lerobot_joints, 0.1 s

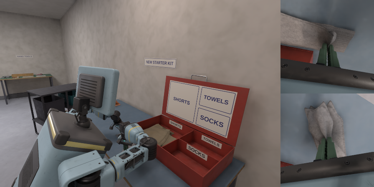R joints 117 -3 -93 86 87 -88 51, 440 98 848, 0 -1 -100, -62 79 -1, 3. L joints 132 62 -112 110 78 -65 51, 540 334 852, 29 -1 -96, 0 100 -1, 5. Torso joints 364. Base. Camera -32 -709 1561, 58 77 -26, 80 -59 1
{"right_j1.pos": 116.9, "right_j2.pos": -2.8, "right_j3.pos": -93.0, "right_j4.pos": 85.8, "right_j5.pos": 86.7, "right_j6.pos": -87.6, "right_j7.pos": 50.7, "right_grip.pos": 3, "left_j1.pos": 131.8, "left_j2.pos": 61.9, "left_j3.pos": -112.3, "left_j4.pos": 109.8, "left_j5.pos": 77.8, "left_j6.pos": -65.3, "left_j7.pos": 51.0, "left_grip.pos": 5, "t1.pos": 363.8, "forward.pos": 0.0, "left.pos": 0.0, "turn_left.pos": 0.0}

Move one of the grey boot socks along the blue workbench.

{"right_j1.pos": 116.5, "right_j2.pos": -3.5, "right_j3.pos": -93.2, "right_j4.pos": 84.7, "right_j5.pos": 86.3, "right_j6.pos": -87.3, "right_j7.pos": 50.3, "right_grip.pos": 0, "left_j1.pos": 131.3, "left_j2.pos": 62.3, "left_j3.pos": -112.4, "left_j4.pos": 109.6, "left_j5.pos": 77.5, "left_j6.pos": -64.8, "left_j7.pos": 50.6, "left_grip.pos": 6, "t1.pos": 363.8, "forward.pos": 0.0, "left.pos": 0.1, "turn_left.pos": 0.0}
